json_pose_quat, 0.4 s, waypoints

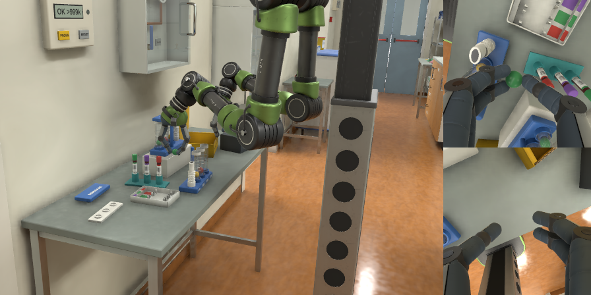R 396 -306 141, 3 -13 -99, -31 -94 11, 39, tips 0 -28 145, 12 27 146, -12 27 146. L 456 18 146, 1 1 -100, 95 31 1, 13, tips 0 14 145, 12 -16 146, -12 -16 146. Base. Camera -166 1354 593, 31 -91 -28, -94 -33 3
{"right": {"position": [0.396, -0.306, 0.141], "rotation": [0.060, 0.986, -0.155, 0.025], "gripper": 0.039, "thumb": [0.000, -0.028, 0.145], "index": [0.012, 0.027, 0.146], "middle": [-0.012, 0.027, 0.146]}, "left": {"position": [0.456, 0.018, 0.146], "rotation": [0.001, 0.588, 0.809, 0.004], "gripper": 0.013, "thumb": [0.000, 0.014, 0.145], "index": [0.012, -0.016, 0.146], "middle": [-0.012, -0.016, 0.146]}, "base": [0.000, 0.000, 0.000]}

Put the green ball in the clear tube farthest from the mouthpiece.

{"left": {"position": [0.418, -0.091, 0.171], "rotation": [0.000, 0.622, 0.783, 0.001], "gripper": 0.000, "thumb": [0.000, 0.006, 0.143], "index": [0.012, -0.010, 0.144], "middle": [-0.012, -0.010, 0.144]}}
